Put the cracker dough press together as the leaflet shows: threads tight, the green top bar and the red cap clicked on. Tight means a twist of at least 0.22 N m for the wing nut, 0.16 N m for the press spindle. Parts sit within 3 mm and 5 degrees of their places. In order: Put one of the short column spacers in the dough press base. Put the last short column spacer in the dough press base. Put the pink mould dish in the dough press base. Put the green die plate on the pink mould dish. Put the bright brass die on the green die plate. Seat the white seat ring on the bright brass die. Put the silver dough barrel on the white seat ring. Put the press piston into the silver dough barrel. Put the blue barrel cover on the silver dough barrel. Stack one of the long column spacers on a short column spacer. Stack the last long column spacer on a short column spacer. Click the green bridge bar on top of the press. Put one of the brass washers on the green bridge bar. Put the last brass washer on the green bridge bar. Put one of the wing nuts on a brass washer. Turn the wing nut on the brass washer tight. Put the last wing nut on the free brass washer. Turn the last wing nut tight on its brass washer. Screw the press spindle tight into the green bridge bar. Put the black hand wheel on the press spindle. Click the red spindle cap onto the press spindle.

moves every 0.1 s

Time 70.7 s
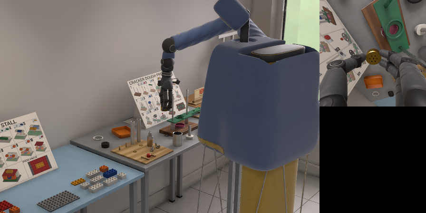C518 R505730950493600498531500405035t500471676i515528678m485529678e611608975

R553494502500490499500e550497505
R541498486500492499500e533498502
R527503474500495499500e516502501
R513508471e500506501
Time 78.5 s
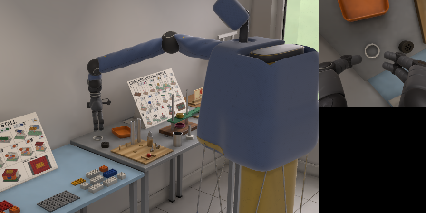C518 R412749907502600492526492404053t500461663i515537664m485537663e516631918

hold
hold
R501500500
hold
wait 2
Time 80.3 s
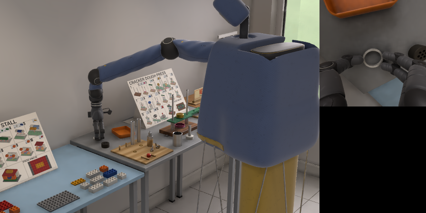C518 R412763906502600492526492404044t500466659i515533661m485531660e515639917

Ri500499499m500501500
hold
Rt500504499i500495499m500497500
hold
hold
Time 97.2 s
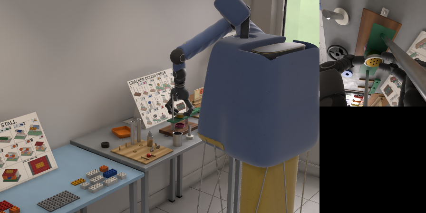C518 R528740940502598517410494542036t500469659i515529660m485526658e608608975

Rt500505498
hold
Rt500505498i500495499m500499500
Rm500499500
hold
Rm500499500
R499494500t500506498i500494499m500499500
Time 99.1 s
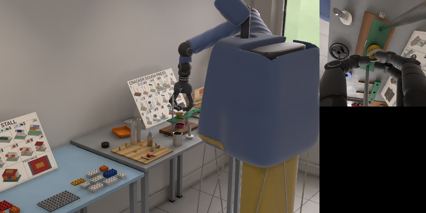C518 R530734944494600502410493543009t500482659i515515660m485514660e628608977

Rt500504500i500495500m500495500
Rt500504500i500495500m500495500
R499498499500500499500t500491500i500511500m500512500
R499496500499501497500t500482501i500519500m500519500
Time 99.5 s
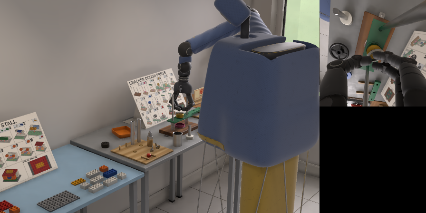C518 R530734944494600502410493543000t500487659i515509660m485508660e628607977

R499495501499502495500t500477503i500526506m500525506
R499496501499502494500t500481509i500523511m500521509
R498497501499502494500t500488508m500515508
R499497500498502495500m500509505
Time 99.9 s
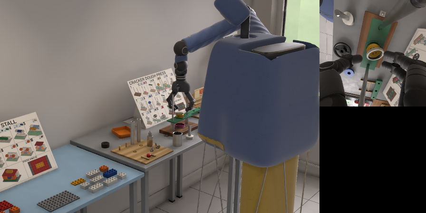C518 R529733945502600500411502545055t500460667i515539670m485537669e622606977

R499497501498502495500
R499498501499502495500t500499501i500501500
R499500501499502494500
R499501501499502494500
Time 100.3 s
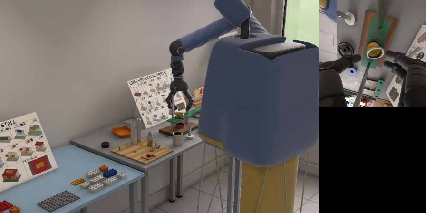C518 R529733946509600498413509548060t500458669i515541671m485541671e616605976

R499501501498502495500
R499501501498502495500t500499500
R499501501499502495500e484498497
R499502501499501495500e481493495
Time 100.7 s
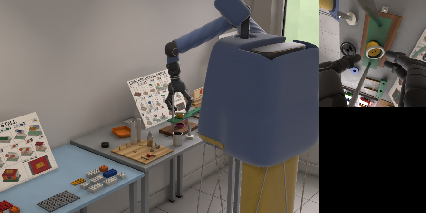C518 R529734947517598494415517550061t500457669i515542671m485541671e610605975

R499503500499501496500e485494496
R499506499e489497497
R500508499e494500499
R500509499e496504500
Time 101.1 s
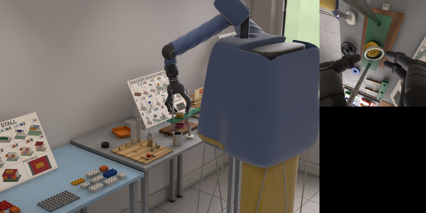C518 R529737947521597493417522551062t500457669i515542671m485541671e605602973

R500508499
R501507499
R500504499t500504495i500495493m500495493
R500502499t500505492
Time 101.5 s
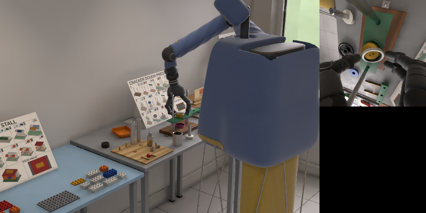C518 R529741947521597493417522551061t500457669i515541671m485541671e604604974

R500501499i500496493m500496493
Rt500502496i500496495m500497495
Rt500501498i500497496
R500499498t500501501i500501500m500501500
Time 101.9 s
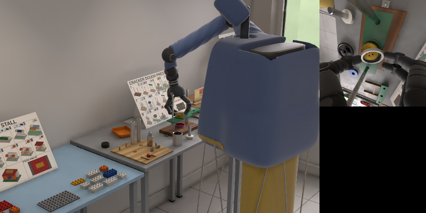C518 R529742947521598493417522551050t500462661i515535662m485535662e604605974

Rt500499506i500500501m500500501
Rt500501506i500499501m500499501
Rt500501502i500495497m500496497
Rt500504497
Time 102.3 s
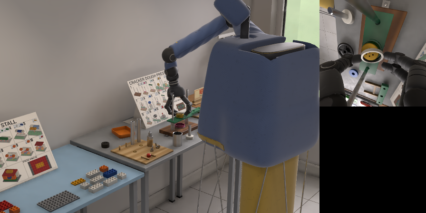C518 R529742947521598493417522551050t500462666i515535662m485534662e604605974

R500498499
Rt500504495i500497499m500498500
Ri500496499
R499497499
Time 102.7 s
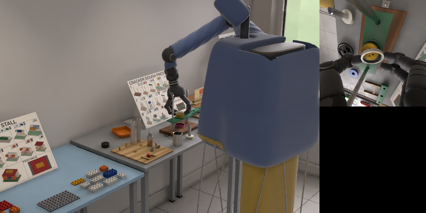C518 R529742947521598493417522551046t500463662i515534660m485530659e604605974

R499495499
R499492499
R499489498t500502500
R500487498t500501500i500496499
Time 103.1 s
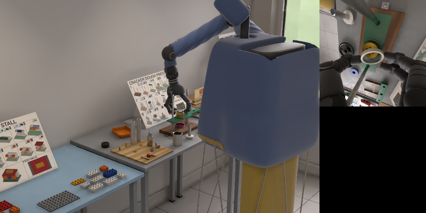C518 R528739947521598493417521551046t500463661i515534660m485530660e604603974

R500486499m500501500
R500486498
R499486497500499501500i500497499e504492499
R499489495501498504500
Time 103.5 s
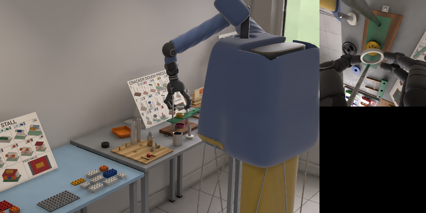C518 R528734947520598493416521551047t500462662i515534660m485531660e606600973

R500494492502496506500
R500499490503495508500
R499501490503495510500
R500503490502495510500
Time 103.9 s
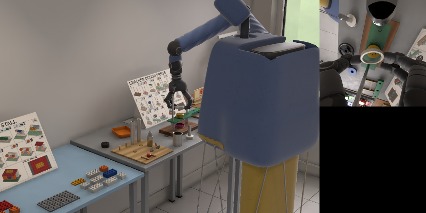C518 R528732944509600498411509545047t500462662i515534660m485531660e613600974

R501504491502496508500
R500502493501497506500
R499500496
hold
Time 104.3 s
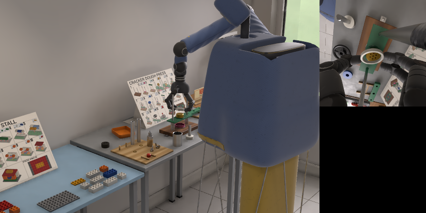C518 R528734941500600500409500541047t500462662i515534660m485531660e619602975

hold
hold
R500501499501498500500
R500502499501495501500
R499504499501495501500
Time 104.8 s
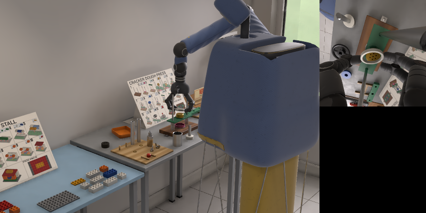C518 R528735941499600500407499538047t500462662i515534660m485531660e619602976

R499504499500496501500e500502500
R500504498500497501500
R500503498
R500504499500499500500
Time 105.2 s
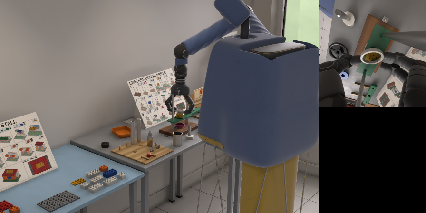C518 R527737941498600500406498533047t500462662i515534660m485531660e619603976

R500504499
R500503499
R500503499
R500503499
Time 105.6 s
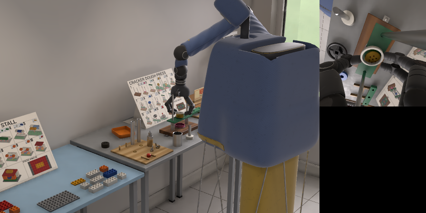C518 R527739941498600500406498533047t500462662i515534660m485531660e618604976

R500502498
hold
hold
hold
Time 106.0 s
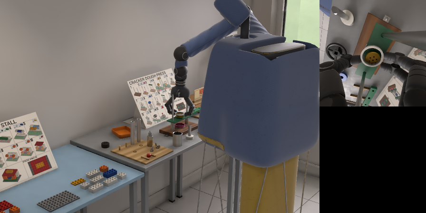C518 R527740941498600500406498533047t500462662i515534660m485531660e618605976

R500498500501500500500
R500497501
R500497502501500499500
R500497503
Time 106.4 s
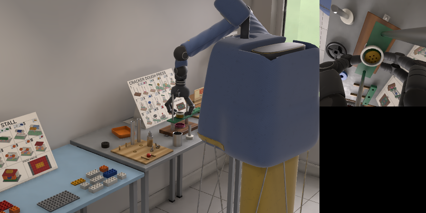C518 R527740942499600501406498533047t500462662i515534660m485531660e618604976

R500498504501500499500
R501499504502500499500
R501499503
R500500501
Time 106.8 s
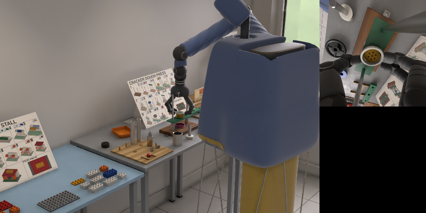C518 R528740944500600503406499533047t500462662i515534660m485531660e617604976

R500501500
R500502499
R500502499
R500503499
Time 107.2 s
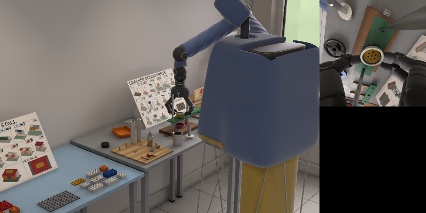C518 R528741945500600503406499533047t500462662i515534660m485531660e617605976

R500503498
R500503498
R500502499
R500502499
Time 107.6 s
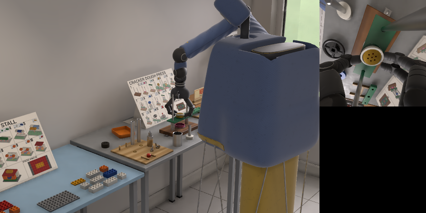C518 R528743945500600503406499533047t500462662i515534660m485531660e616606976

R500501499
R500500499
R500499499
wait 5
Rt500501500i500498500
R500498499t500501500i500499500
Rt500499501i500501500m500501500
Rt500497504i500503503m500503500
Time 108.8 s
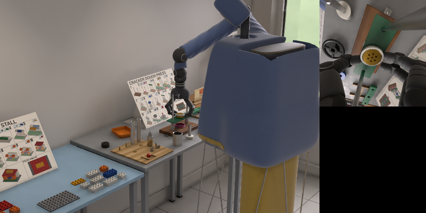C518 R528743945500600503406499533048t500462662i515534660m485531660e617606976

Rt500496506i500504505m500505502
Rt500494508i500504506m500505504
hold
Rt500492505
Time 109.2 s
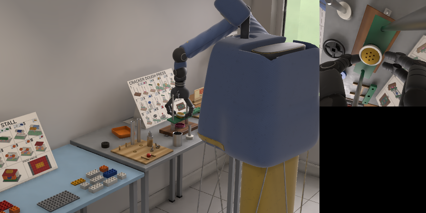C518 R528742945500600503406499533056t500459668i515539666m485537663e616606976

Rt500496501
Rt500495500
Rt500500496
Rt500500497
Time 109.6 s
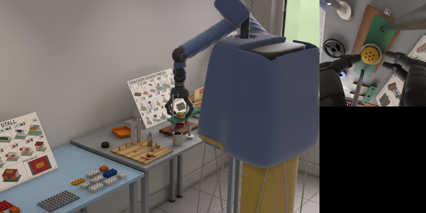C518 R528742945501600503406500533058t500457667i515539667m485537664e616606976

hold
R500499498t500501500
R500498498
R500497499t500502500
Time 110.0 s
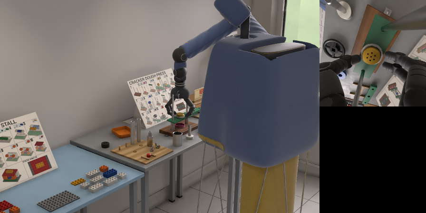C518 R528742945500600503406499533057t500458665i515539667m485537664e616606976

R500495499t500502500
R499493498t500502500
R499490498t500500502i500500501m500502504
R500489498t500499502
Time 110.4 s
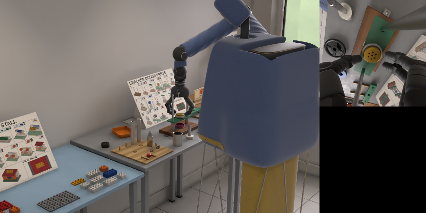C518 R528740945500600503406499533056t500460665i515539667m485537665e617605976

R500490498m500502503
hold
hold
hold
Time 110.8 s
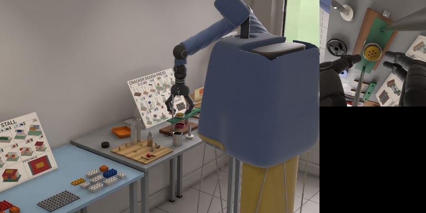C518 R528738944500600503406499533058t500459666i515539668m485539667e618604976

R496490495500499500500t500497504i500503504m500503504
R491480489500497500500
R484474480500495500500e485484494
R479473470500493500500e475482491
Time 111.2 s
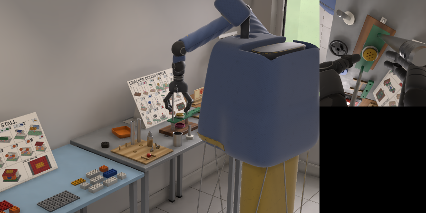C518 R524731940500600503404499529064t500456670i515542671m485542671e614599974

R479479460500491500500m500500501e471486491
R484489452499490499500e469493492
R493501447499490499500e469501494
R501511445499490500500e470507495
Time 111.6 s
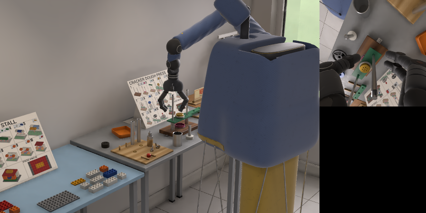C518 R517726920500600503401500515064t500456671i515542672m485543672e600594970

R506517444499490500500e470511496
R509517445499490500500e468514494
R510517447498490500500e469515493
R509516451498491500500
